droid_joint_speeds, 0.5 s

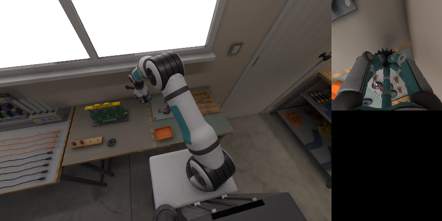R joints -21 48 86 -8 39 104, 664 213 89, 15 -4 -99, 23 -97 8, 21, tips 0 -18 146, 16 -5 147, 10 14 146, -12 16 147, -19 -7 146. Torso joints 772. Base. Head -12 56. Camera 13 174 854, 54 -12 -83, -21 -98 0

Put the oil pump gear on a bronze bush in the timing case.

[0.17, -0.22, 0.41, 0.04, 0.04, 1.11, 0.96, 0.000, 0.000, 0.000, 0.000, 0.000, 0.000, 0.000, 0.000, 0.000, 0.000, 0.000, 0.000, 0.000, 0.000, 0.000, 0.000, 0.000, 0.000, 0.000, 0.00, 0.00]
